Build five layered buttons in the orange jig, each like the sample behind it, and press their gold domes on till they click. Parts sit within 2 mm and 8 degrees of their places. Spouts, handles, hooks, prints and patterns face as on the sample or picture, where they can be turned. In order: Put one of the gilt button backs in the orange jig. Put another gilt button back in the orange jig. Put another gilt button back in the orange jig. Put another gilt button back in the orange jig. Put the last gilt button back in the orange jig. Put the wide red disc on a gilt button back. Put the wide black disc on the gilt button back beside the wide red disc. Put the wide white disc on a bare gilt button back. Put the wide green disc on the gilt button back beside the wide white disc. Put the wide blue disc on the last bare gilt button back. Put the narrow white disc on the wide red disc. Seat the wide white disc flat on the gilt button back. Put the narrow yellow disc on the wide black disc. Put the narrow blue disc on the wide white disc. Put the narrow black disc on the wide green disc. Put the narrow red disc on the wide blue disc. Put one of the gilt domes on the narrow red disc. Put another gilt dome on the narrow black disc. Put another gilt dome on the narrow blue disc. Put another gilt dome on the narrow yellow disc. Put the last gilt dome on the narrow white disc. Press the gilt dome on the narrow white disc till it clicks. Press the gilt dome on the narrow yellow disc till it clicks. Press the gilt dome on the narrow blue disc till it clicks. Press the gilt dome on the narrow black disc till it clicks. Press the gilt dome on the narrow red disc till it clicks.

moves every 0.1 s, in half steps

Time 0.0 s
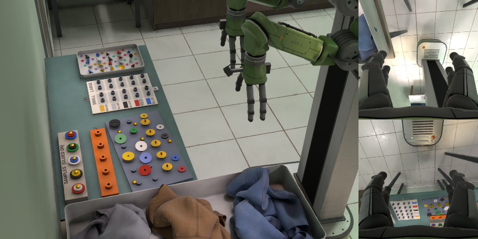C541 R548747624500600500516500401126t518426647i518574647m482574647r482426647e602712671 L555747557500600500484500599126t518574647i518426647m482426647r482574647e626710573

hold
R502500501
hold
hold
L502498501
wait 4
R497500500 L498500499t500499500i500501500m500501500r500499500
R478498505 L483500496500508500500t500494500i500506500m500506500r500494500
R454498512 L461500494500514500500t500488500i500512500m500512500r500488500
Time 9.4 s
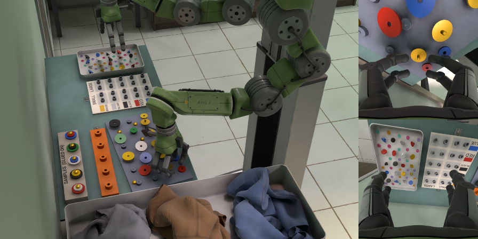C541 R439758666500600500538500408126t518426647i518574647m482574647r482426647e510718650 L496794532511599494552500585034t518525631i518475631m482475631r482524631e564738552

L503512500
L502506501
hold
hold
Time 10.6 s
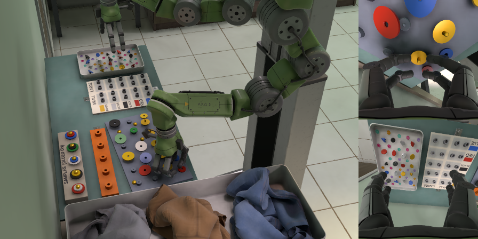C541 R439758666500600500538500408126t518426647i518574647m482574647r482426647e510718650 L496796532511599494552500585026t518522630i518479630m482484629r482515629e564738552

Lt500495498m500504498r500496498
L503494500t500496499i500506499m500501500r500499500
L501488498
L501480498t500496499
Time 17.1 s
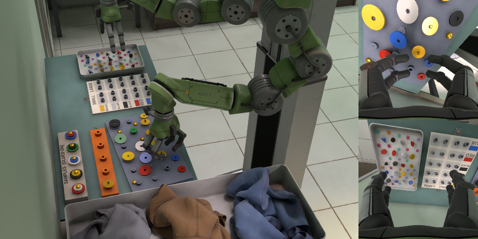C541 R438758666500600500538500408126t518426647i518574647m482574647r482426647e510719650 L490788544500600500575500566034t518525631i518475631m482475630r482525630e565738553

L501516498
L501532498
L501536498
L503528500
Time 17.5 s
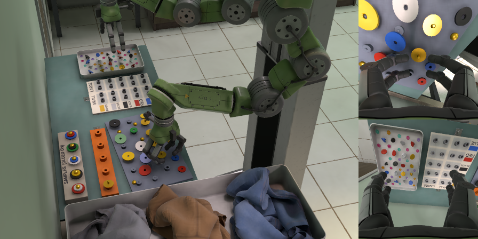C541 R439758666500600500538500408126t518426647i518574647m482574647r482426647e510719650 L490793544500600500575500566034t518525631i518475631m482475630r482525630e566739553

L503520500
L503512500
hold
L502502501
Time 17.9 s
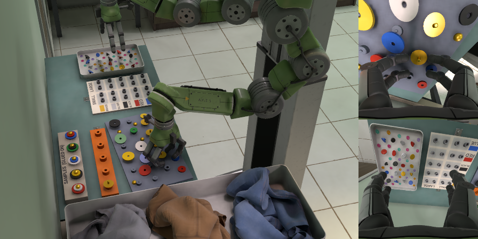C541 R439758666500600500538500408126t518426647i518574647m482574647r482426647e510719650 L490796544500600500575500566034t518525631i518475631m482475630r482525630e566740553

L502500501t500496500i500503500m500503500r500497500
Lt500494500i500505500m500505500r500495500
Li500505500
Lt500501499i500501499m500505500r500495500
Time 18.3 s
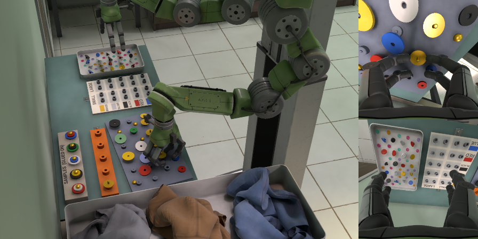C541 R439758666500600500538500408126t518426647i518574647m482574647r482426647e510719650 L490796544500600500575500566028t518521631i518477632m482480630r482520630e566740553

Lt500502499i500502499m500502500r500498500
Lt500499499i500505498m500502499r500498499
Lt500496498i500508497m500504497r500495497
Lt500494497i500509496m500506496r500493496
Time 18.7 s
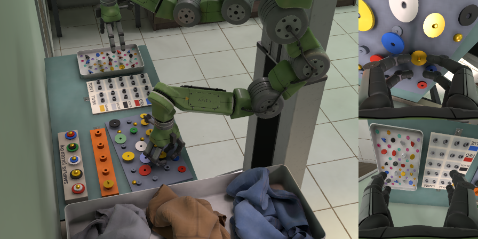C541 R439758666500600500538500408126t518426647i518574647m482574647r482426647e510719650 L490796544500600500575500566026t518522630i518480630m482484628r482516629e566740553

Lt500495498i500507497m500504498r500496498
L503494500t500496499i500505499m500501501r500499501
L503488500
L501480498
